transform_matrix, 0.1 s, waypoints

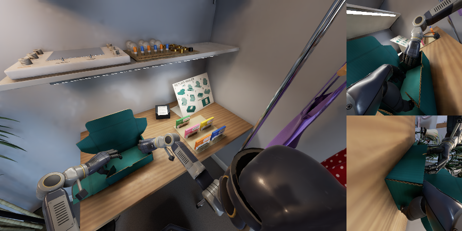R 574 -120 27, 75 0 -66, -1 100 -1, 4, tips 10 37 123, 20 56 124, 3 56 125, -12 57 121, -29 56 109. L 520 62 70, 18 -37 -91, -40 82 -41, 63, tips 15 -7 124, 21 -85 125, 4 -85 126, -12 -87 121, -27 -88 109. Base. Camera 104 -43 652, 66 -40 -64, -52 -86 0
right matrix: -0.663 -0.011 0.748 0.574 -0.017 1.000 -0.001 -0.120 -0.748 -0.013 -0.663 0.027; gripper: 0.004; thumb: 0.010 0.037 0.123; index: 0.020 0.056 0.124; middle: 0.003 0.056 0.125; ring: -0.012 0.057 0.121; little: -0.029 0.056 0.109
left matrix: -0.899 -0.398 0.181 0.520 -0.437 0.818 -0.373 0.062 0.001 -0.414 -0.910 0.070; gripper: 0.063; thumb: 0.015 -0.007 0.124; index: 0.021 -0.085 0.125; middle: 0.004 -0.085 0.126; ring: -0.012 -0.087 0.121; little: -0.027 -0.088 0.109
base: 0.000 0.000 0.000

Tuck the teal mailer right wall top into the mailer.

right matrix: -0.644 -0.032 0.764 0.572 -0.029 0.999 0.017 -0.119 -0.764 -0.011 -0.645 0.017; gripper: 0.001; thumb: 0.018 0.063 0.112; index: 0.020 0.044 0.119; middle: 0.005 0.048 0.121; ring: -0.013 0.055 0.121; little: -0.027 0.054 0.109
left matrix: -0.917 -0.364 0.166 0.509 -0.400 0.833 -0.383 0.048 0.001 -0.417 -0.909 0.070; thumb: 0.014 -0.006 0.124; index: 0.021 -0.085 0.126; ring: -0.013 -0.087 0.121; little: -0.027 -0.087 0.109
